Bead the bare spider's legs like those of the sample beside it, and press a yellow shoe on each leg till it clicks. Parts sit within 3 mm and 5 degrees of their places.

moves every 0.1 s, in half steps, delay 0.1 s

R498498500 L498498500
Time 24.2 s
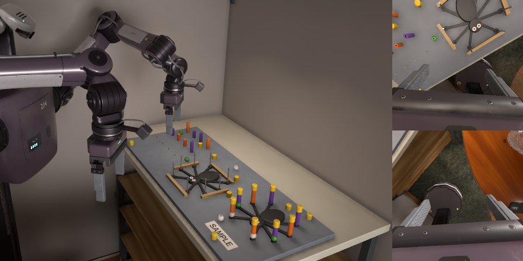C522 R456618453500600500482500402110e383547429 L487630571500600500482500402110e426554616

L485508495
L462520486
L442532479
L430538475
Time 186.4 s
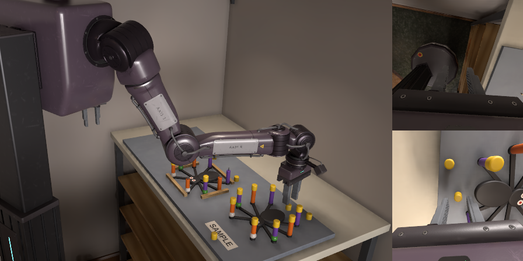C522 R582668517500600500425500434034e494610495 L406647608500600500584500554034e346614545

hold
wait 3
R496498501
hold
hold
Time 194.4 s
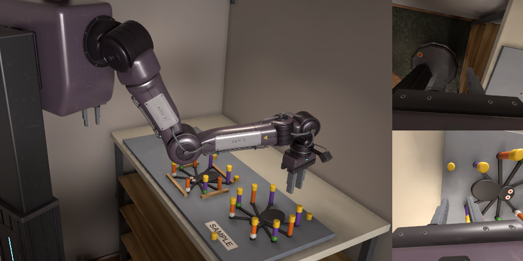C522 R588656512499600500425500434034e499607494 L406647608500600500584500554034e346614545

R550542459
R527550477
R510546489
R500532498
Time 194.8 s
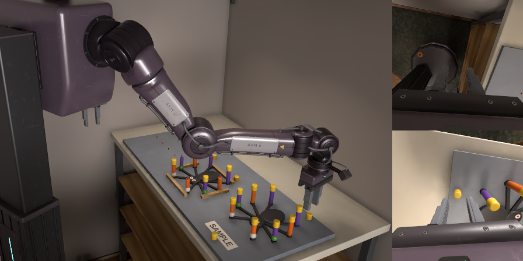C522 R596666505499600500425500434034e506603492 L406647608500600500584500554034e346614545

hold
R496500501
hold
hold
hold
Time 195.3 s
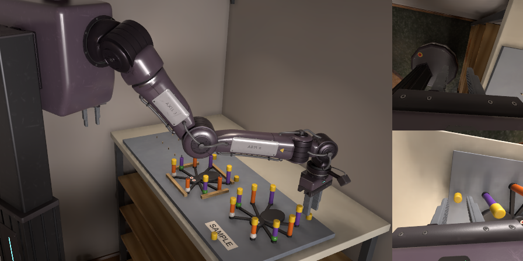C522 R596668505500600500425500434034e506603492 L406647608500600500584500554034e346614545

hold
R496496501
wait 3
R496512499
R496526499
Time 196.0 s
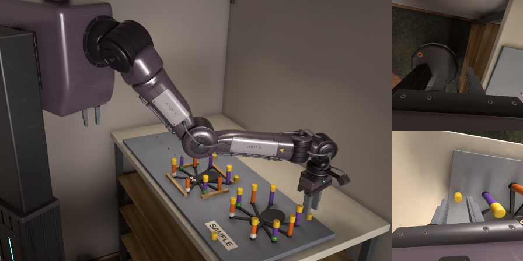C522 R595669506500600500425500434034e506603492 L406647608500600500584500554034e346614545

R498526499
R498514500
R498506499
R498500499
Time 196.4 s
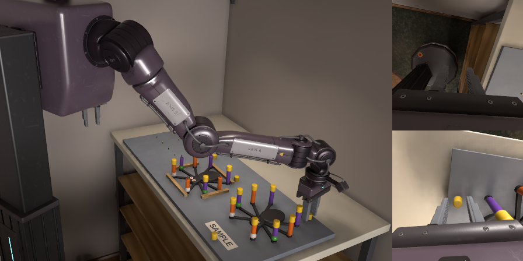C522 R595673506500600500425500434034e507602493 L406647608500600500584500554034e346614545

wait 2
R496496501500500500466
hold
R498498499
hold
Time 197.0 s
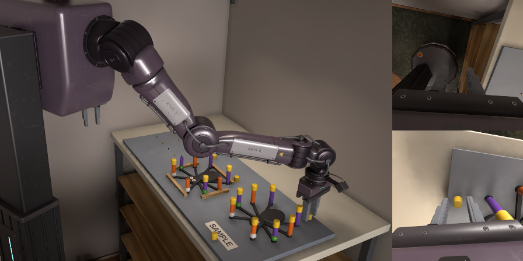C522 R595673506500600500425500434034e507602493 L406647608500600500584500554034e346614545

hold
hold
R496492501
R496468501
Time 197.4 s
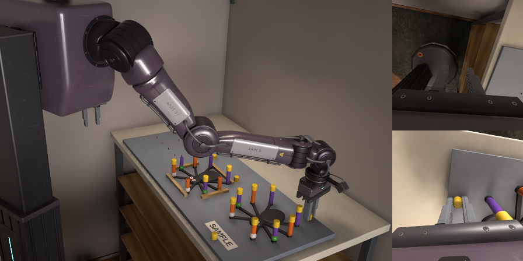C522 R595673506500600500425500434017e507602493 L406647608500600500584500554034e346614545

R494440501
R479420507
R461416517
R437436529
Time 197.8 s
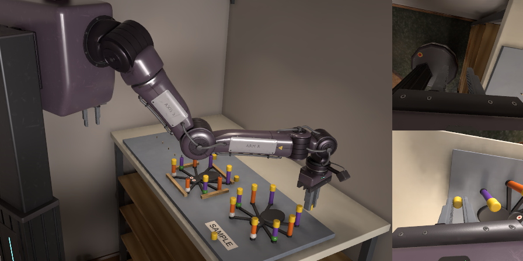C522 R593660507500600500425501434017e501606493 L406647608500600500584500554034e346614545

R416462543
R404484547
R402494548e427530505
R401498550
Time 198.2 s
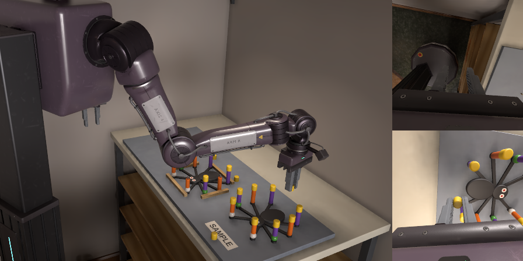C522 R578653515501600500425501434017e490612493 L405647608500600500584500554034e346614545

R403498550
R403498550
R402498548
R402500548
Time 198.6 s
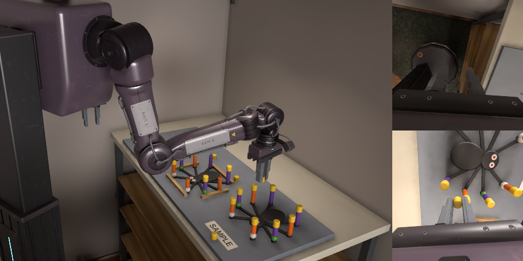C522 R557652526500600500425500434017e474617492 L405647608500600500584500554034e346614546

R404500547
R410502546
R421504539
R441510528
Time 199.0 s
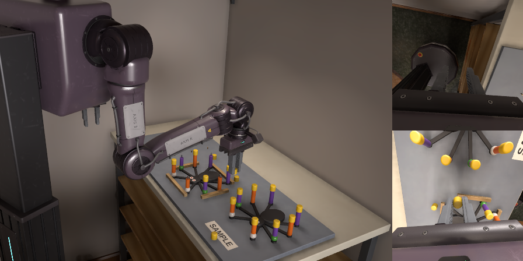C522 R536653536500600500425500434017e463618486 L405647608500600500584500554034e346614546

R461514517
R480510509
R494504501
hold
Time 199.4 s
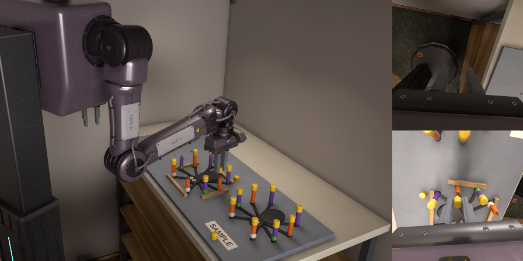C522 R527655541500600500425500434017e459618483 L405647608500600500584500554034e346614546

hold
R500500498
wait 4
R501500498
hold
